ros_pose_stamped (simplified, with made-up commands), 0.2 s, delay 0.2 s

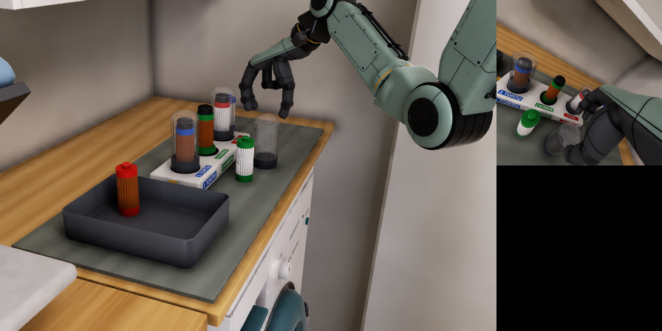R 621 -144 148, 1 0 -100, 100 8 1, 66, tips 20 13 148, 31 98 150, 8 99 150, -13 49 79. Camera -35 692 474, 59 -70 -41, -75 -66 4
pose: {position: {x: 0.6206, y: -0.1437, z: 0.1481}, orientation: {x: 0.678, y: 0.735, z: 0.002, w: 0.004}}
gripper: {position: 0.0663}
thumb: {thumb_x: 0.0198, thumb_y: 0.0131, thumb_z: 0.1483}
index: {index_x: 0.0313, index_y: 0.0983, index_z: 0.1496}
middle: {middle_x: 0.0079, middle_y: 0.0988, middle_z: 0.1500}
ring: {ring_x: -0.0133, ring_y: 0.0486, ring_z: 0.0794}

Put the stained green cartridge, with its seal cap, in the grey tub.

pose: {position: {x: 0.6632, y: -0.0879, z: 0.1969}, orientation: {x: 0.659, y: 0.752, z: 0.000, w: 0.001}}
gripper: {position: 0.0666}
thumb: {thumb_x: 0.0195, thumb_y: 0.0125, thumb_z: 0.1483}
index: {index_x: 0.0313, index_y: 0.0985, index_z: 0.1496}
middle: {middle_x: 0.0078, middle_y: 0.0987, middle_z: 0.1500}
ring: {ring_x: -0.0133, ring_y: 0.0486, ring_z: 0.0793}
